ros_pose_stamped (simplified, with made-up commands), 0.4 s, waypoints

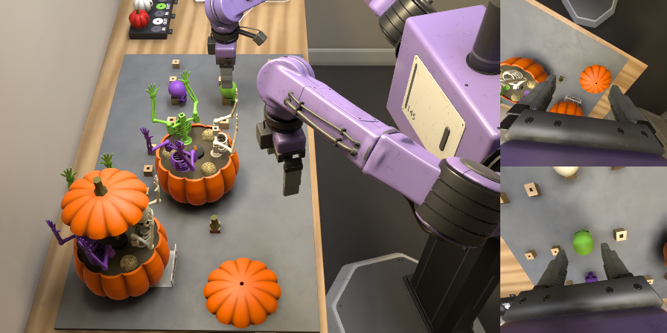R 425 -474 111, 1 0 -100, 27 96 0, 60. L 424 16 292, 0 0 -100, 0 100 0, 94. Base. Camera 638 666 1100, -15 -63 -76, -97 25 -2
right_pose: {position: {x: 0.4254, y: -0.4742, z: 0.1109}, orientation: {x: 0.135, y: 0.991, z: -0.001, w: 0.004}}
right_gripper: {position: 0.0603}
left_pose: {position: {x: 0.4244, y: 0.0162, z: 0.2921}, orientation: {x: -0.001, y: 1.000, z: 0.000, w: 0.000}}
left_gripper: {position: 0.0940}
base: {forward: 0.0000, left: 0.0000, turn_left: 0.000}

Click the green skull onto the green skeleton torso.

right_pose: {position: {x: 0.4258, y: -0.4749, z: 0.0630}, orientation: {x: 0.135, y: 0.991, z: -0.002, w: 0.005}}
left_pose: {position: {x: 0.4242, y: 0.0164, z: 0.2921}, orientation: {x: -0.001, y: 1.000, z: 0.000, w: 0.000}}
